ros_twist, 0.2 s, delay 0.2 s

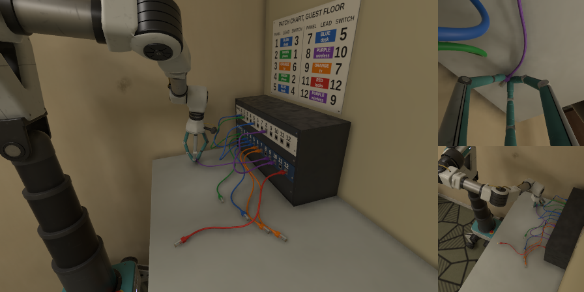R 486 157 844, -13 19 -97, -93 -37 5, 6, tips 0 -21 198, 4 1 200, -4 0 200. Base. Camera 395 -685 1262, 22 89 -40, 96 -27 -6

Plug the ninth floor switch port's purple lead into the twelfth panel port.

twist: {linear: {x: 0.007, y: -0.173, z: 0.045}, angular: {x: 0.22, y: 0.05, z: -0.66}}
gripper: {position: 0.013}
thumb: {thumb_x: 0.000, thumb_y: 0.000, thumb_z: 0.000}
index: {index_x: 0.000, index_y: 0.000, index_z: 0.000}
middle: {middle_x: 0.000, middle_y: 0.000, middle_z: 0.000}
cmd_vel: {linear: {x: 0.000, y: 0.000}, angular: {z: 0.00}}
